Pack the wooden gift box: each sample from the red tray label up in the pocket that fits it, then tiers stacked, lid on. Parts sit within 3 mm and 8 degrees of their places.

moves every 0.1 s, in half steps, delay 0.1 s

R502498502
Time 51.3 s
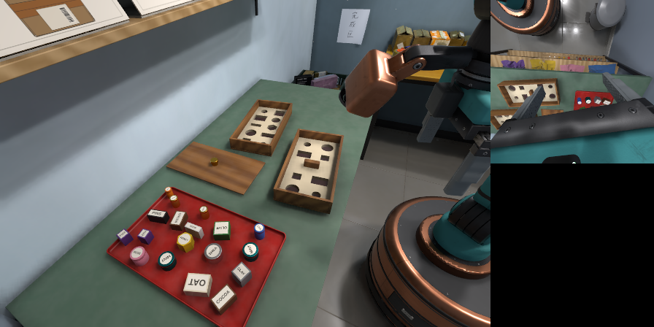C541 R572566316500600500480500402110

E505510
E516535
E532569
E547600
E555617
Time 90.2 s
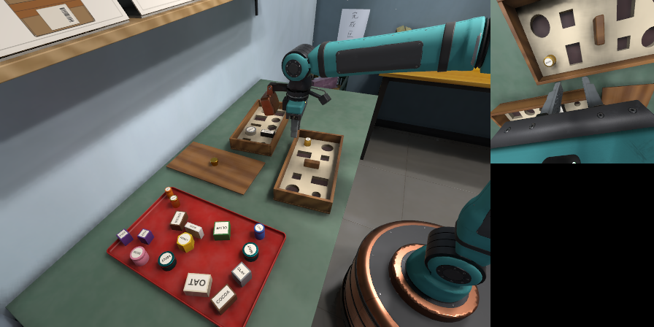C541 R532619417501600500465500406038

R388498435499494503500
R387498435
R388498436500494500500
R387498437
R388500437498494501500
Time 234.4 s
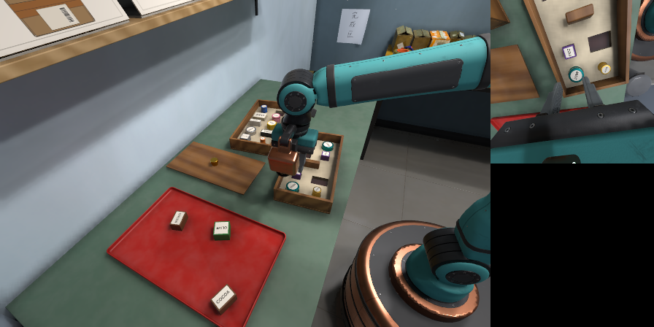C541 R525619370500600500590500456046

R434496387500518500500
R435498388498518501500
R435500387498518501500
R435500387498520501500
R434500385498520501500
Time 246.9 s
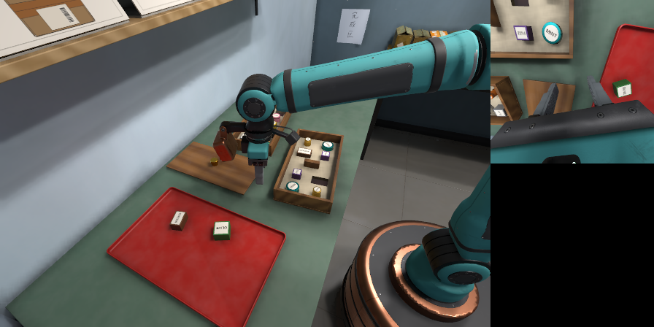C541 R501619365500600500489500401056

R416502408500486500500
R417508408500488502500
R419520412500490502500
R431532425
R447540441498496500500
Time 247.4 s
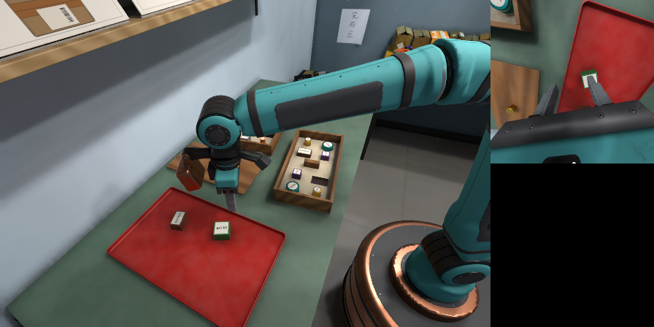C541 R482621345500600501499501400056

R468538464
R486532482
R496518494
hold
hold
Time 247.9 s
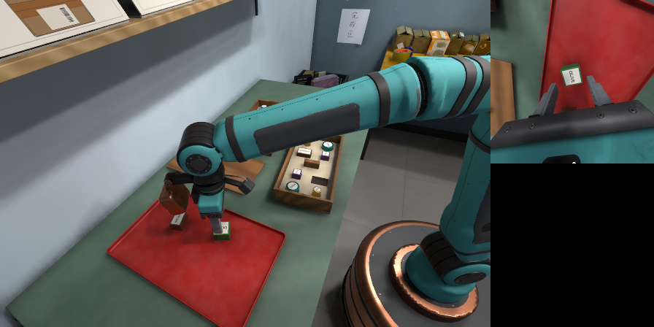C541 R476629338500600500500500400056

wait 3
R504496502
hold
hold
R502498502
hold
hold
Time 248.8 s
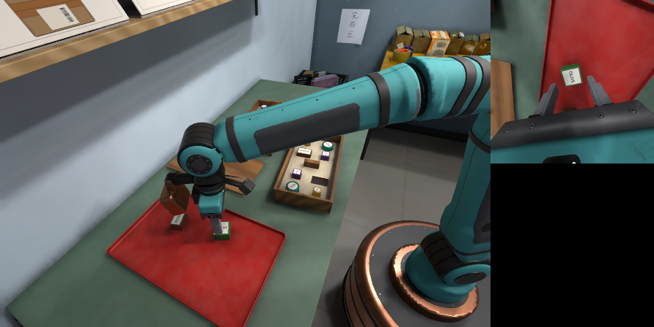C541 R476629339500600500500500400056

R502516502
R502534502
R502548502
R502546500
R502534500
R502522500
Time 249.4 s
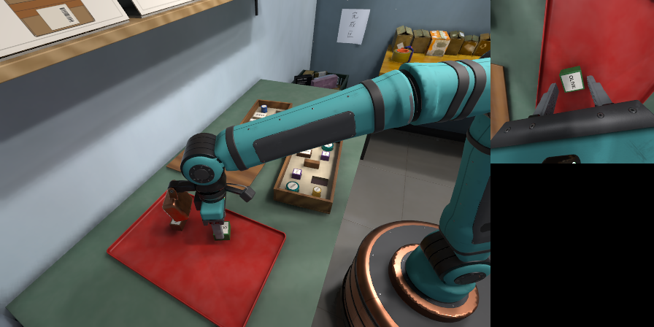C541 R476637339500600500500500400056

hold
hold
hold
R502498500500500500460
R502498500500500500460
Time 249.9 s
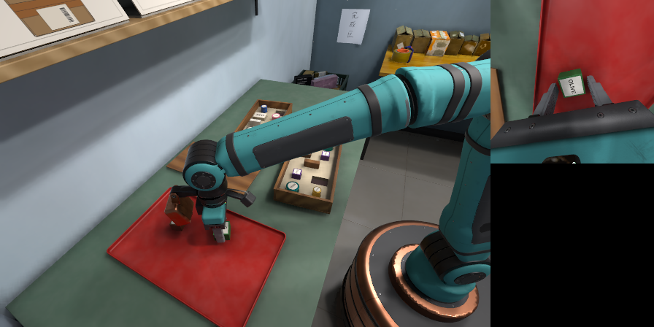C541 R476639339500600500500500400045

R502498502500500500460
R502498502500500500490
R502490502500500500490
R502478500500500500490
R502456500
R502430500
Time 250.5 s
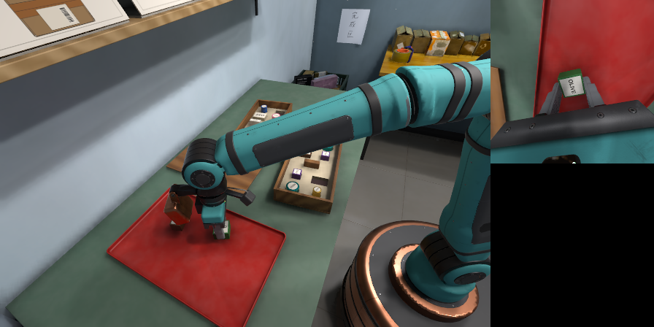C541 R477636339501600500500500400041

R506414512
R512408532500502500500
R524422560500504500500
R534438590500506500500
R541456609500508500500
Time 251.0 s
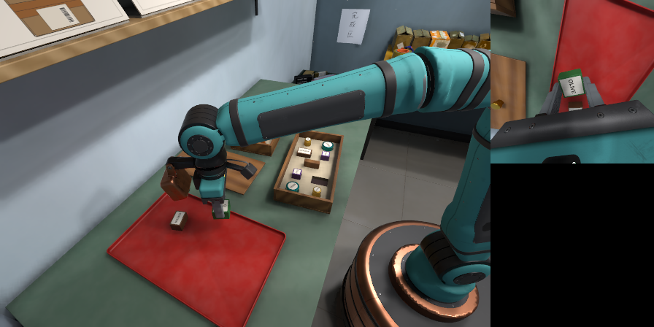C541 R480619347500600500498500400041

R545474621500508500500
R546486622500508500500
R548494624502510500500
R550498625502510500500
R549498625502510500500
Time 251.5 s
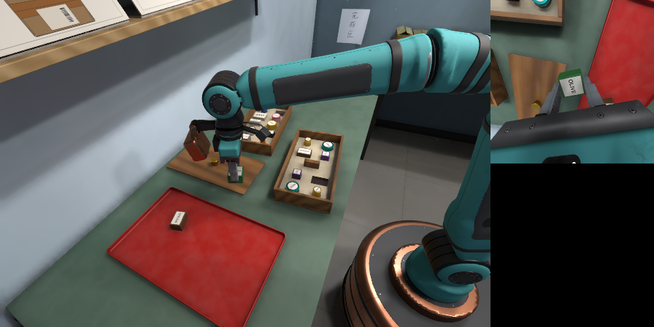C541 R489616374500600499491499400041

R548498626502510500500
R547498624502512500500
R547498623502512500500
R548498622502510500500
R547498624502510500500
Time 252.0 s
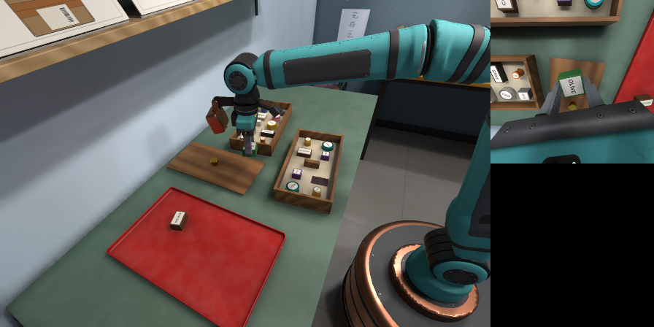C541 R500616402500600499483499402041

R547500626502510500500
R547500625500512500500
R547500625500512500500
R547498623502512500500
R547498622502510500500
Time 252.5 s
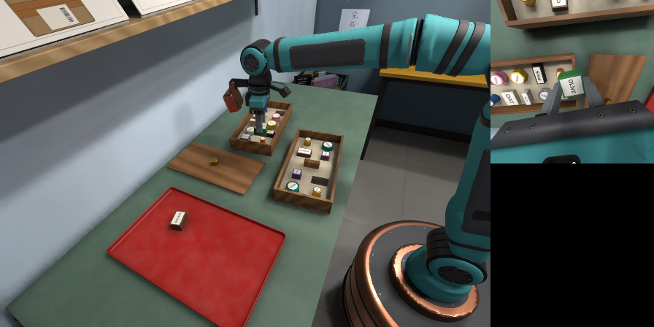C541 R510616430500600499474499403041

R547498622502510499500
R546498624502510499500
R546498624502510499500
R547498621502508499500
R547498621502508499500
